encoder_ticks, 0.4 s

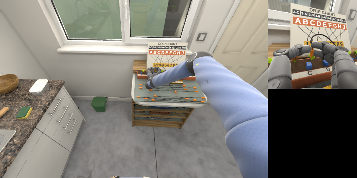R joints 81 10 -146 62 -2 -74 -122, 1131 -208 977, 95 -30 3, -30 -95 3, 2, tips 0 -14 158, 15 7 159, -15 13 160. Torso joints 896. Base. Camera 140 -3 1712, 68 2 -73, 2 -100 0
2974,2165,382,2749,2030,1204,658,2,0,-14,158,15,7,159,-15,13,160,896,0,0,2048

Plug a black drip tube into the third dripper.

2964,2163,392,2744,2023,1198,656,0,0,-4,151,15,0,155,-15,2,155,896,0,0,2048
